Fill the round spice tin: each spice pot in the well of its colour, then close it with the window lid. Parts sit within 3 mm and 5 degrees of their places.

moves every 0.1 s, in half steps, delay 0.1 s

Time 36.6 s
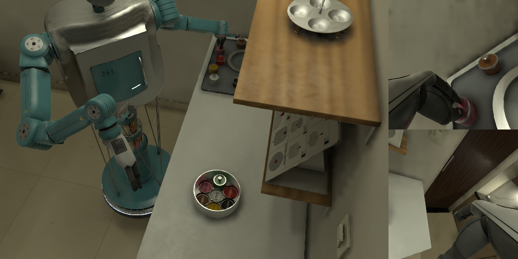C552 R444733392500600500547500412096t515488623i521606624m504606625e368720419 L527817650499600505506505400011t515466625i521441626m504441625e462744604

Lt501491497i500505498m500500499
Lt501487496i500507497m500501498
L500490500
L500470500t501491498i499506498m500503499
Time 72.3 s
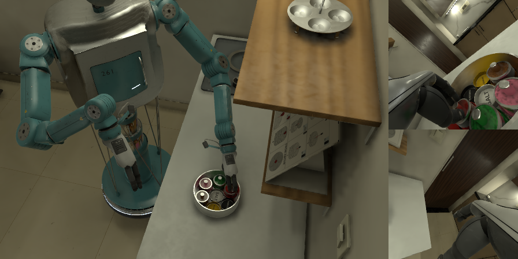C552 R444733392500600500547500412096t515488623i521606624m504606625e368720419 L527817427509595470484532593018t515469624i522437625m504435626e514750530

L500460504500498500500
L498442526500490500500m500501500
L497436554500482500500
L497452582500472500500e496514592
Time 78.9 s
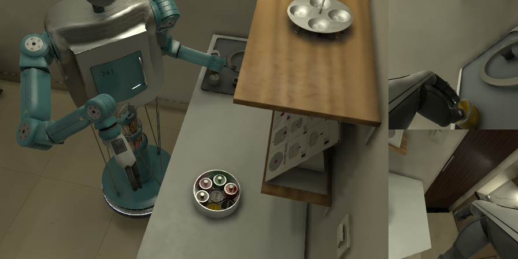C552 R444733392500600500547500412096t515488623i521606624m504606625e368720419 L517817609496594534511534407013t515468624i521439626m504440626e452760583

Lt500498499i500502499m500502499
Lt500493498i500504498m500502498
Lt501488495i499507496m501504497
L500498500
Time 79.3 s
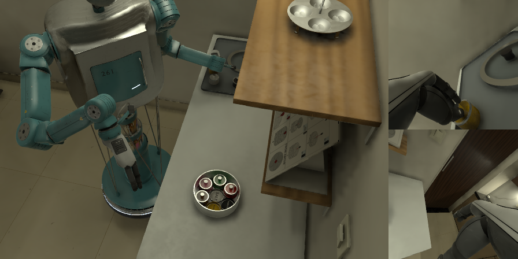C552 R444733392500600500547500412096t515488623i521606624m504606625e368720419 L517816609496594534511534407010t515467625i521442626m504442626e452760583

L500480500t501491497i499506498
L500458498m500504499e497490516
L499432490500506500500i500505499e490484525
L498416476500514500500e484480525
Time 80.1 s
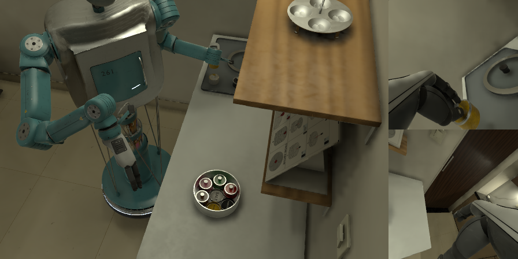C552 R443733392500600500547500412096t515488623i521606624m504606625e368721419 L517798598501594534498534406008t516466624i521443625m504443625e449757587

L492496389500534502500e491518465
L491500391500536502500
L491502395500536500500
L493502397498538500500
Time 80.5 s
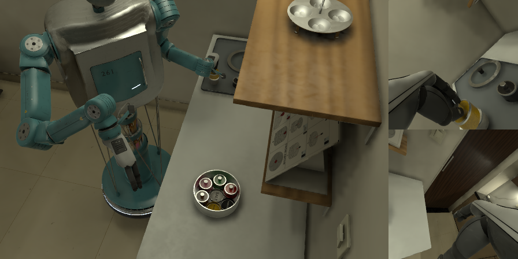C552 R444733392500600500547500412096t515488623i521606624m504606625e368720419 L515796575509594534475535410007t516466624i521443625m504443625e447760581

L493500401498538500500
L492500405498538500500e515512485
L492500409500538500500e519512486
L494500411500538502500e519512484
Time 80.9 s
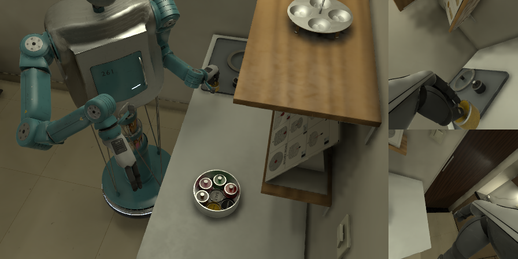C552 R444733392500600500547500412096t515488623i521606624m504606625e368721419 L514796554518594529451535420007t516466624i521443625m504443625e449763577

L494500411500538502500e518510481
L493500413498538500500e518510479
L493500415498538500500e518510479
L493500415498538500500e520510480
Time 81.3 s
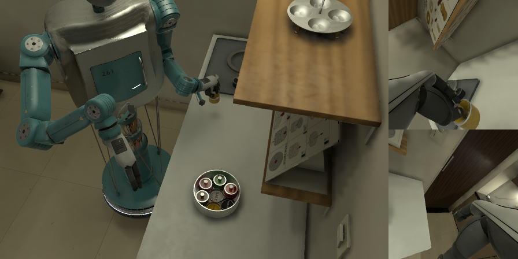C552 R444733392500600500547500412096t515488623i521606624m504606625e368720419 L514796534525594524431535437007t516466624i521443625m504443625e453765573

L493500415500538500500
L493500417500538500500
L493500417498538502500
L495500417498538502500
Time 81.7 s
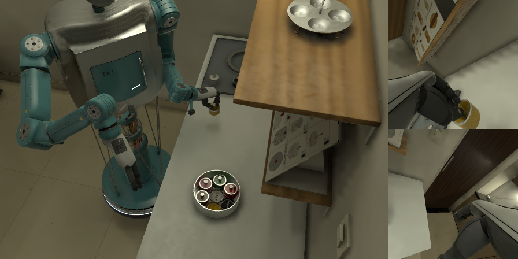C552 R444733392500600500547500412096t515488623i521606624m504606625e368720419 L513796516531594516416535458007t516466624i521443625m504443625e457767568

L495500417500538500500e528508474
L493500417500538500500e530508475
L493500415498538500500e528506472
L495498415498538500500
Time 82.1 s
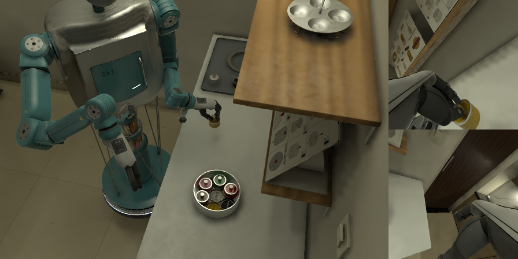C552 R444733392500600500547500412096t515488623i521606624m504606625e368721419 L512796498534594507408535483007t516466624i521443625m504443625e463769563

L495498413498538502500e533504469
L493500413500538502500e555502467
L494500411500538500500t500488496e557500463
L496500409500538500500e544498460
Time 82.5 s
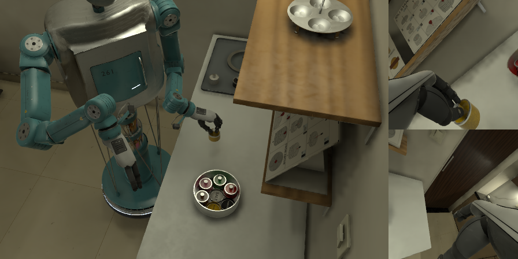C552 R444733392500600500547500412096t515488623i521606624m504606625e368720419 L511796482534594498406534505007t516466624i521443625m504443625e471770556

L494498405498538502500e532498457
L494498403498538502500
L495500399498538500500
L495500395498538500500
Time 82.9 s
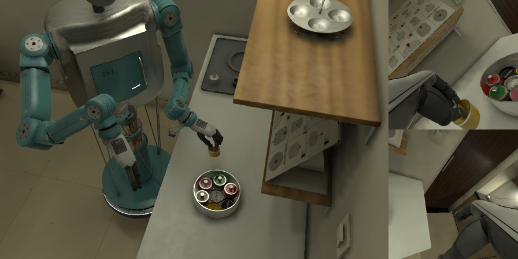C552 R444733392500600500547500412096t515488623i521606624m504606625e368720419 L511796459532594488412534534007t515466624i521443625m504443625e479770546

L493498393500538500500
L491498391500536502500e534482431
L492498389498534502500e547472426
L496500389498530502500e539466423
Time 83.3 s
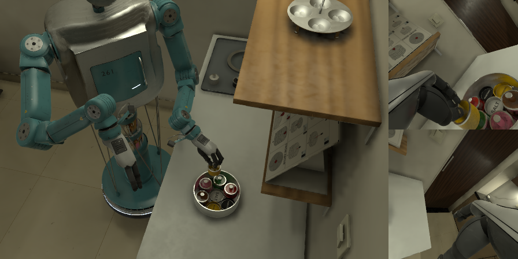C552 R444733392500600500547500412096t515488623i521606624m504606625e368721419 L510796437528594481424534556007t515466624i521443625m504443625e485767533

L497504393498526500500e519466421
L493508401498522500500
L492516425500514502500
L496520451500506502500
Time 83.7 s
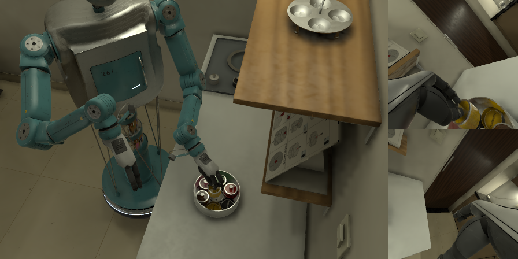C552 R444733392500600500547500412096t515488623i521606624m504606625e368720419 L509797414524594475437535569007t515466624i521443625m504443625e490760516

L498514478
hold
hold
hold
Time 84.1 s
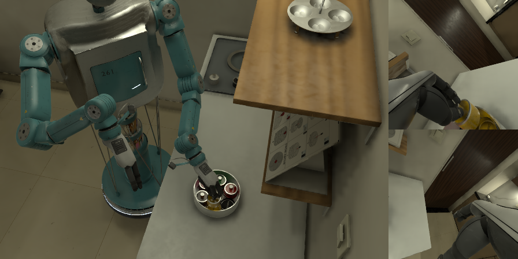C552 R444733392500600500547500412096t515488623i521606624m504606625e368720419 L509800408523594475438534571007t515466624i521443625m504443625e488758511

L500500500
L500510500
L500528500
L500550500
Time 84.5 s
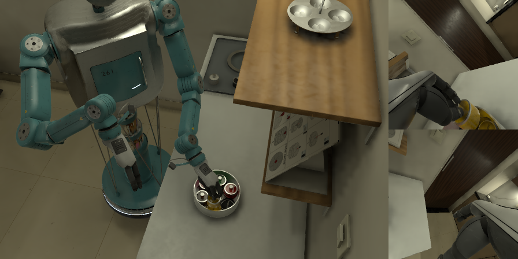C552 R444733392500600500547500412096t515488623i521606624m504606625e368720419 L509801408523594474438534571007t515466624i521443625m504443625e488758511

L500564500
L498564500
L500550500
L498530500
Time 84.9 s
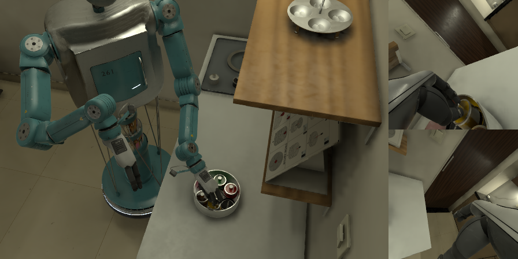C552 R444733392500600500547500412096t515488623i521606624m504606625e368720419 L509814408523594475438534571007t515466624i521443625m504443625e485758509

L500512500
hold
hold
Lt500491497i500505498m501504498
Lt500497499i500502499m500501499
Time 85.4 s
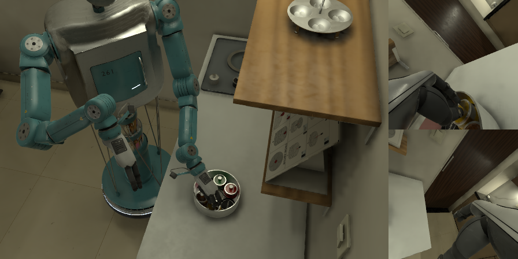C552 R444733392500600500547500412096t515488623i521606624m504606625e368720419 L509817407523594474438534571007t515466624i521443625m504443625e483757507

Lt500501500i500499500m500499500
Lt500501500i500499500m500499500
Lt500502500i500498500m500498500
Lt500503500i500498500m500498500
